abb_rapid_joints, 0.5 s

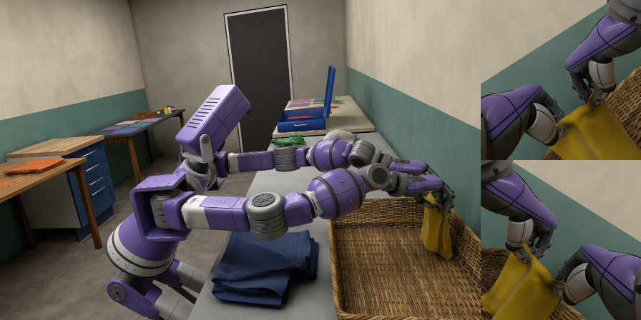R joints 129 22 -82 53 -120 35 -152, 834 -103 161, 49 12 -86, 84 22 50, 1, tips 17 43 122, 21 59 125, 4 60 125, -13 55 121. L joints 128 4 -77 41 49 -38 33, 835 -20 163, 49 -12 -86, -83 24 -51, 0, tips 15 -43 122, 21 -59 125, 4 -58 125, -13 -55 121. Torso joints 252. Base. Camera 525 -1034 608, -22 93 -28, 97 20 -12
T_ROB_R: MoveAbsJ [129.2,22.5,-81.6,53.4,-120.4,35.3,-151.6], vmax, fine, tool0;
T_ROB_R: g_MoveTo 0.9;
T_ROB_R: Set_thumb [17.1,43.3,122.1];
T_ROB_R: Set_index [21.3,58.8,125.1];
T_ROB_R: Set_middle [4.1,59.7,124.8];
T_ROB_R: Set_ring [-12.7,54.9,121.3];
T_ROB_L: MoveAbsJ [128.3,4.4,-76.8,41.2,48.8,-38.2,33.4], vmax, fine, tool0;
T_ROB_L: g_MoveTo 0.2;
T_ROB_L: Set_thumb [15.0,-43.3,121.8];
T_ROB_L: Set_index [21.0,-58.8,124.9];
T_ROB_L: Set_middle [4.3,-58.3,124.5];
T_ROB_L: Set_ring [-12.8,-54.7,121.3];
Set_torso [252.2];
Set_base [0.0,0.0,0.0];

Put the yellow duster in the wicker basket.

T_ROB_R: MoveAbsJ [127.1,28.1,-82.2,65.4,-128.4,37.7,-141.6], vmax, fine, tool0;
T_ROB_R: g_MoveTo 0.0;
T_ROB_R: Set_thumb [16.9,53.3,118.1];
T_ROB_R: Set_index [20.6,49.8,122.1];
T_ROB_R: Set_middle [4.4,56.8,123.0];
T_ROB_R: Set_ring [-12.7,54.8,121.3];
T_ROB_L: MoveAbsJ [126.4,11.2,-79.5,56.3,42.4,-42.5,44.9], vmax, fine, tool0;
T_ROB_L: g_MoveTo 0.0;
T_ROB_L: Set_thumb [16.8,-52.0,118.6];
T_ROB_L: Set_index [20.9,-51.2,122.5];
T_ROB_L: Set_middle [4.5,-54.4,122.8];
T_ROB_L: Set_ring [-13.0,-55.3,121.3];
Set_torso [254.3];
Set_base [0.0,0.1,0.0];
